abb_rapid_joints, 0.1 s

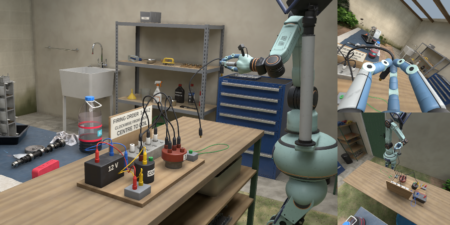R joints -79 1 129 89 -94 39, 310 270 1327, 97 -23 -3, -23 -97 3, 0, tips 0 -12 148, 6 2 149, -3 1 148. Torso joints 311. Base. Camera -285 1874 1491, 47 -85 -24, -87 -49 3
MoveAbsJ [-79.3,1.0,128.7,89.4,-94.2,39.2], vmax, fine, tool0;
g_MoveTo 0.0;
Set_thumb [0.0,-12.3,147.6];
Set_index [5.8,2.2,149.2];
Set_middle [-3.3,1.2,148.2];
Set_torso [310.7];
Set_base [0.0,0.0,0.0];

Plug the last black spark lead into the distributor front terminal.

MoveAbsJ [-82.3,1.0,128.9,83.0,-88.5,38.6], vmax, fine, tool0;
g_MoveTo 61.5;
Set_thumb [0.0,25.9,118.3];
Set_index [-39.5,-22.3,95.3];
Set_middle [39.3,-22.6,96.4];
